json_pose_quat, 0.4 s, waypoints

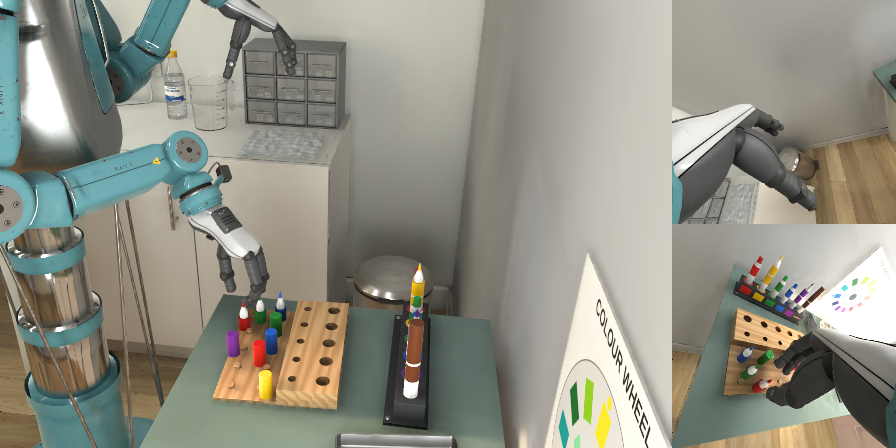R 290 -241 79, 0 0 -100, 51 -86 0, 30, tips 15 24 125, 24 69 125, 6 69 125. L 403 71 340, 0 0 -100, -100 0 0, 96, tips 15 12 123, 21 -106 124, 4 -106 125. Base. Camera 135 -1096 630, 30 84 -45, 94 -33 2
{"right": {"position": [0.290, -0.241, 0.079], "rotation": [0.001, 0.965, 0.263, 0.000], "gripper": 0.030, "thumb": [0.015, 0.024, 0.125], "index": [0.024, 0.069, 0.125], "middle": [0.006, 0.069, 0.125]}, "left": {"position": [0.403, 0.071, 0.340], "rotation": [0.000, 0.707, -0.707, 0.000], "gripper": 0.096, "thumb": [0.015, 0.012, 0.123], "index": [0.021, -0.106, 0.124], "middle": [0.004, -0.106, 0.125]}, "base": [0.000, 0.000, 0.000]}

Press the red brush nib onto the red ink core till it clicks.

{"right": {"position": [0.290, -0.241, 0.029], "middle": [0.006, 0.069, 0.126]}}
